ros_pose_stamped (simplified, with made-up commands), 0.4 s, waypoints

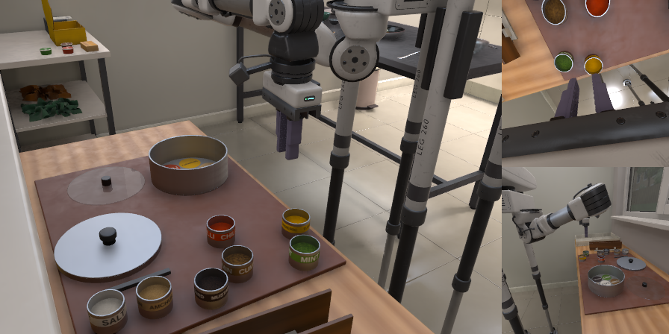R 521 223 209, 0 0 -100, 0 -100 0, 21. Base. Camera 857 804 534, -37 -80 -48, -91 41 1
pose: {position: {x: 0.5206, y: 0.2226, z: 0.2090}, orientation: {x: 1.000, y: 0.000, z: 0.000, w: 0.001}}
gripper: {position: 0.0213}
base: {forward: 0.0000, left: 0.0000, turn_left: 0.000}

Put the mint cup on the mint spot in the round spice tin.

pose: {position: {x: 0.5137, y: 0.2608, z: 0.0928}, orientation: {x: 1.000, y: 0.000, z: 0.001, w: -0.002}}
gripper: {position: 0.0201}
